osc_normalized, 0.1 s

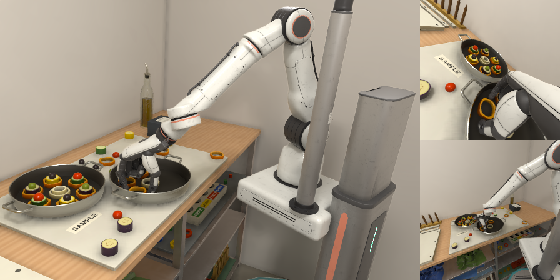R 342 484 38, 0 0 -100, 88 48 0, 40, tips 21 23 176, 21 108 178, 9 61 100, -14 57 87, -31 57 78. Base. Camera -501 1053 599, 65 -68 -35, -70 -71 8

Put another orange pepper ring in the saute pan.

[0.024, -0.008, 0.066, 0.000, 0.000, -0.028, 0.36, 0.000, 0.015, 0.000, 0.000, 0.000, 0.000, 0.000, 0.000, 0.000, 0.000, 0.000, 0.000, 0.001, 0.008, 0.000, 0.000, 0.000, 0.000]
